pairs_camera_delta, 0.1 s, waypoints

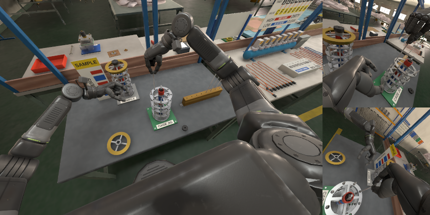R -40 -178 531, -6 57 82, -100 -9 -1, 0, tips 15 38 124, 17 54 126, 7 44 68, -10 41 60, -22 40 55. L -196 -67 585, 80 43 40, -15 81 -57, 29, tips 15 -16 125, 15 -76 125, 6 -44 74, -10 -40 66, -21 -39 60. Base. Head -21 54. Camera 684, 0 -57 -82

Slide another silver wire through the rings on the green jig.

R: position x=+0 y=+14 z=+19 grip=+1 thumb thumb_x=+2 thumb_y=+5 thumb_z=-1 index index_x=+0 index_y=-6 index_z=-2 middle middle_x=+0 middle_y=+0 middle_z=-1 ring ring_x=+0 ring_y=+0 ring_z=+0 little little_x=+0 little_y=+0 little_z=+0 | L: position x=+1 y=+0 z=+0 thumb thumb_x=+0 thumb_y=+0 thumb_z=+0 index index_x=+0 index_y=+0 index_z=+0 middle middle_x=+0 middle_y=+0 middle_z=+0 ring ring_x=+0 ring_y=+0 ring_z=-1 little little_x=-1 little_y=-1 little_z=-1 | base forward=+0 left=+0 turn_left=+0.0 | head pan=+0.8 tilt=-0.2
